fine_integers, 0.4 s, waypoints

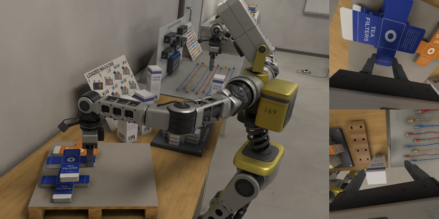R 410 -429 243, 0 0 -100, 40 -92 0, 110. L 376 602 139, 0 0 -100, 67 -74 0, 45. Base. Camera -298 1323 771, 45 -80 -40, -85 -52 9
40992,-42898,24326,30742,6458,0,10965,37585,60185,13931,29293,11327,-17,4454,0,0,0

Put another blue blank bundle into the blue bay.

40974,-42911,24323,30744,6460,8,10965,36714,46835,21519,27650,14961,1,3155,0,2,3
